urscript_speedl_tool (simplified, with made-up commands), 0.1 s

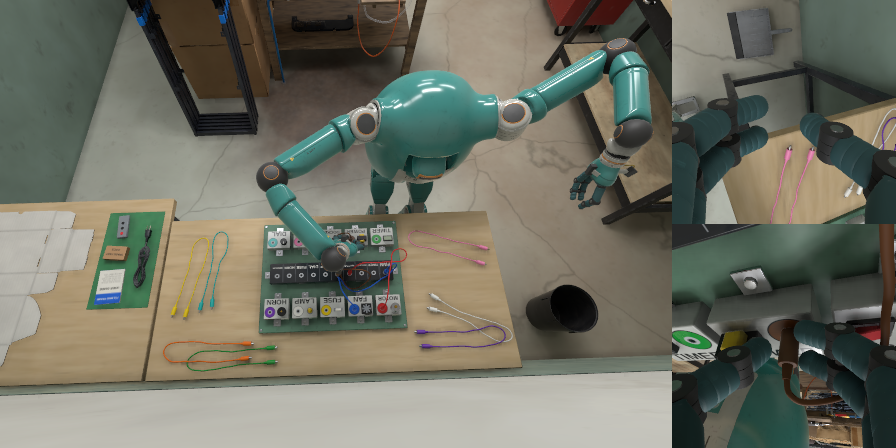R 45 1069 370, 25 82 52, -96 14 24, 16, tips 0 -17 145, 12 15 146, -12 17 146. L 750 887 439, 0 94 -33, -13 -33 -94, 21, tips 0 19 146, 12 -18 147, -12 -18 147. Base. Camera 1951, -1 93 38, 100 1 0

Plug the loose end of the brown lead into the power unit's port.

right: speedl(in_tool([-0.002, -0.001, -0.010, 0.00, 0.00, 0.00]), a=5)
right: rq_move(204)
right: set_thumb([0.000, 0.000, 0.000])
right: set_index([0.000, 0.000, 0.000])
right: set_middle([0.000, 0.000, 0.000])
left: speedl(in_tool([0.000, 0.000, 0.000, 0.00, 0.00, 0.00]), a=5)
left: rq_move(213)
left: set_thumb([0.000, 0.000, 0.000])
left: set_index([0.000, 0.000, 0.000])
left: set_middle([0.000, 0.000, 0.000])
set_base([0.000, 0.000, 0.00])
